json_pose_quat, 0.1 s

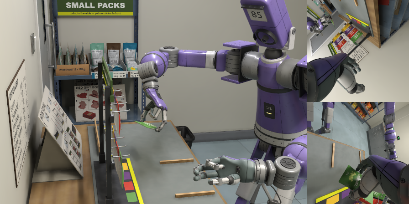R 523 -232 189, 48 -5 -88, -23 96 -18, 64, tips 15 7 125, 24 86 125, 7 86 125, -10 40 63. L 766 267 251, 99 -11 11, 10 99 11, 40, tips 15 -19 125, 24 -74 125, 7 -74 125, -10 -40 66. Base. Camera 1473 853 757, -63 -71 -31, -75 66 2
{"right": {"position": [0.523, -0.232, 0.189], "rotation": [0.241, -0.136, 0.959, -0.062], "gripper": 0.064, "thumb": [0.015, 0.007, 0.125], "index": [0.024, 0.086, 0.125], "middle": [0.007, 0.086, 0.125], "ring": [-0.010, 0.040, 0.063]}, "left": {"position": [0.766, 0.267, 0.251], "rotation": [0.746, 0.072, 0.662, -0.001], "gripper": 0.040, "thumb": [0.015, -0.019, 0.125], "index": [0.024, -0.074, 0.125], "middle": [0.007, -0.074, 0.125], "ring": [-0.010, -0.040, 0.066]}, "base": [0.000, 0.000, 0.000]}

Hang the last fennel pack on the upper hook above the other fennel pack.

{"right": {"position": [0.537, -0.210, 0.203], "rotation": [0.269, -0.095, 0.956, -0.068], "gripper": 0.061, "thumb": [0.015, 0.009, 0.125], "index": [0.024, 0.084, 0.125], "middle": [0.006, 0.084, 0.125]}, "left": {"position": [0.766, 0.267, 0.252], "thumb": [0.014, -0.019, 0.124]}}
